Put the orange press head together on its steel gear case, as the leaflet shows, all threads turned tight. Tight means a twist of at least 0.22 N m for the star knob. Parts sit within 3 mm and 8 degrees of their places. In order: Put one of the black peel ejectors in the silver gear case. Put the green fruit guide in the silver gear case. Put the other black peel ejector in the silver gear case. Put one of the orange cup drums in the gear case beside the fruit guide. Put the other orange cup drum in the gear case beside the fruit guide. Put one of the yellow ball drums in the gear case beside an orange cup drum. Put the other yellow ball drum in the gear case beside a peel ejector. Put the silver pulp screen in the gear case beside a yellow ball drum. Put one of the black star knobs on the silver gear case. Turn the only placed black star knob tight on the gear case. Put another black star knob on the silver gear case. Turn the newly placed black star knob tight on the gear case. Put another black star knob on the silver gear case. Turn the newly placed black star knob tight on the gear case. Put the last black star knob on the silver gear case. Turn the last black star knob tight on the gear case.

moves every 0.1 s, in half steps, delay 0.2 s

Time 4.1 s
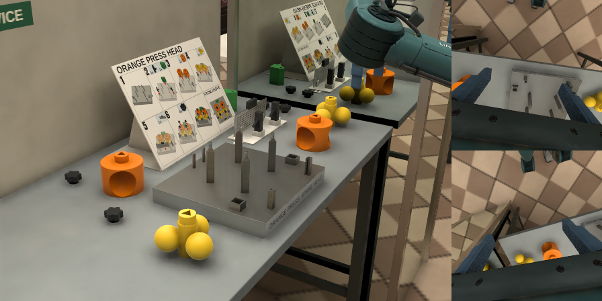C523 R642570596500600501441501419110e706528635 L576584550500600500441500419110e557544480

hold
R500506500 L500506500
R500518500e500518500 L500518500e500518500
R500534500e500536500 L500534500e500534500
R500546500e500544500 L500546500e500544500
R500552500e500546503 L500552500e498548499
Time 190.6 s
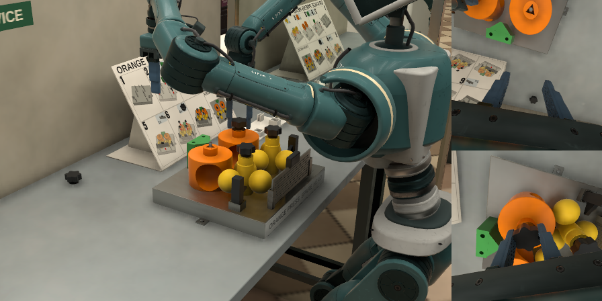C523 R507624580499600500600501493035e561535622 L463593561500600500453500412054e483560492

hold
hold
R500502500
R500502500500492500500
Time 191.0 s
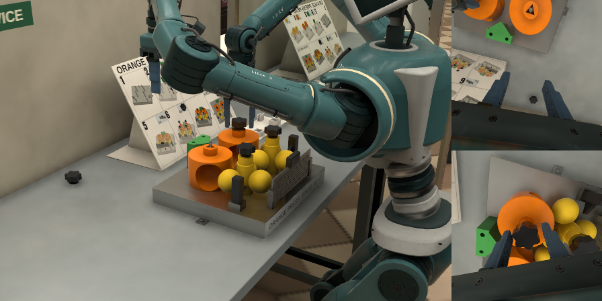C523 R507623580499600500600501493049e561535622 L463593561500600500453500412054e483560492

R500502500500456500500
R500500500500416500500
R499500502500398500500
R500500503502396501500
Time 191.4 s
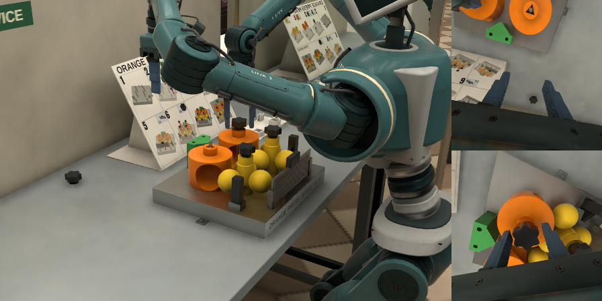C523 R507623579500600500597500526049e559538625 L463593561500600500453500412054e483560492

R500502503500396503500
R500502500499394502500
R500500500500394500500
R499500502500396500500e491524516
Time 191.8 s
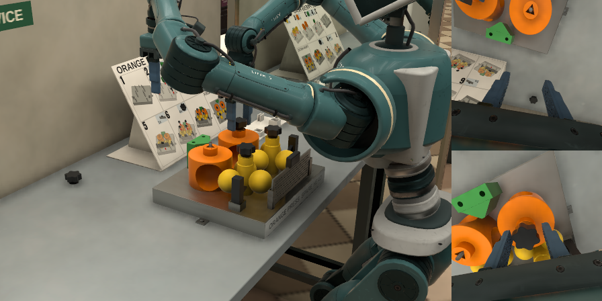C523 R507623580500600500557500582049e558543631 L463593561500600500453500412054e482560492

R499500502500396500500
R500500500500394500500
R500502500499396502500
R500502500499394502500
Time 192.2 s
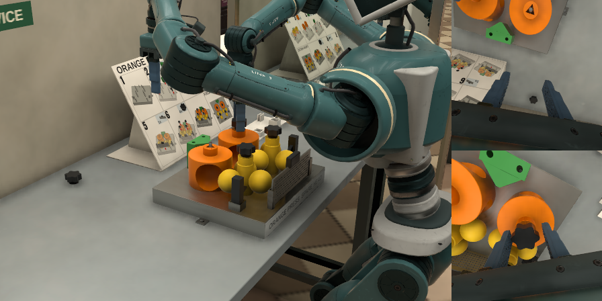C523 R507623580500600500480500598049e555549635 L463593561500600500453500412054e483560492

R502500501500394500500
R500500500500396500500
R499500502500396500500e495520509
R499500502500394500500
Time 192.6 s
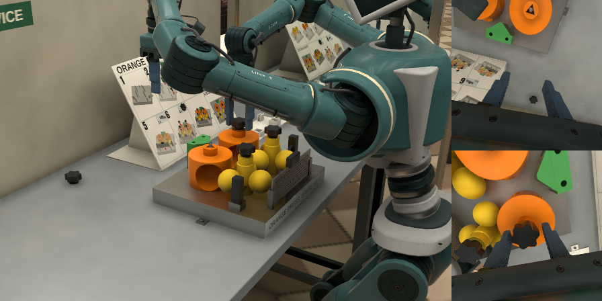C523 R507623580500600500416500554049e553556639 L463593561500600500453500412054e483560492

R500500500500394500500
R500502500499396502500
R500502500499396502500
R500500500500396500500
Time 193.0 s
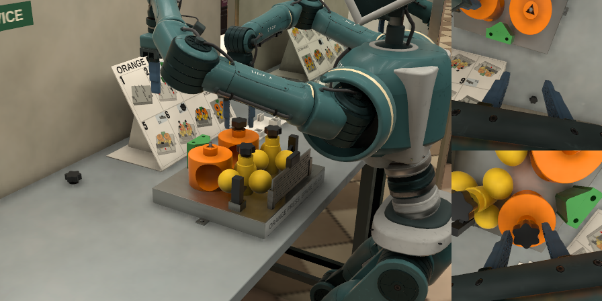C523 R507623580500600500403500476049e552561641 L463593561500600500453500412054e482560492

R500500500500394500500e496514502
R500500500500394500500
R500500500500394500500
R500500500500396500500
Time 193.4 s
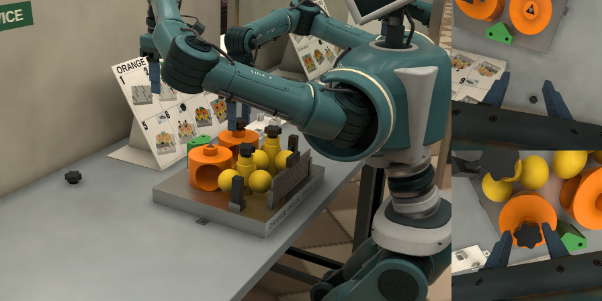C523 R507623580500600500450500413049e551566642 L463593561500600500453500412054e482560492

R500502500500394500500
R502502501500400500500
R502500501500438500500
R500500500
